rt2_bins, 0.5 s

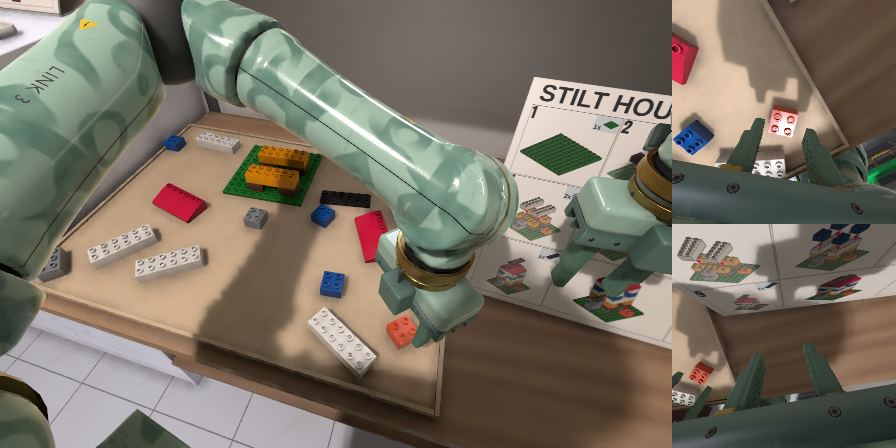R 497 -126 131, 0 0 -100, 23 -97 0, 43. L 399 37 58, 0 0 -100, -58 -81 0, 43. Base. Head 27 48. Camera 195 36 440, 60 30 -74, 45 -89 0

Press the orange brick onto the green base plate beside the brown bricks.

0 128 128 128 128 128 128 155 127 130 114 128 128 128 155 128 128 128 128 128
